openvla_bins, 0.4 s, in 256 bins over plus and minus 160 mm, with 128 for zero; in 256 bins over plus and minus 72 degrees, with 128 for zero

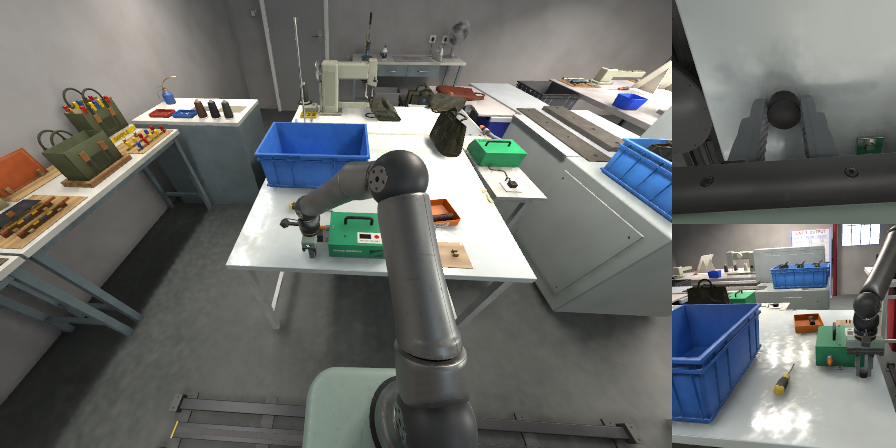R -88 105 850, 0 69 72, 5 -72 69, 25. Base. Camera 704, 0 -69 -72

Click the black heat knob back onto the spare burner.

140 100 101 128 128 128 35 128 128 128
